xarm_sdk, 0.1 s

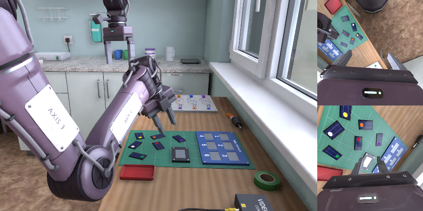R 554 -91 89, 37 -11 -92, 92 -11 38, 41. L 542 148 269, -2 -7 -100, -13 99 -7, 110. Camera 40 -611 417, 64 70 -33, 74 -67 0
right.set_servo_cartesian([554.0, -90.5, 88.9, 157.6, 3.5, 81.6])
right.set_gripper_position(315)
left.set_servo_cartesian([542.0, 147.9, 269.4, -176.2, -1.5, -172.6])
left.set_gripper_position(850)

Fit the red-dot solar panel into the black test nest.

right.set_servo_cartesian([550.4, -69.6, 65.8, 169.6, 3.9, 76.3])
left.set_servo_cartesian([542.0, 148.4, 269.3, -176.2, -1.5, -172.6])
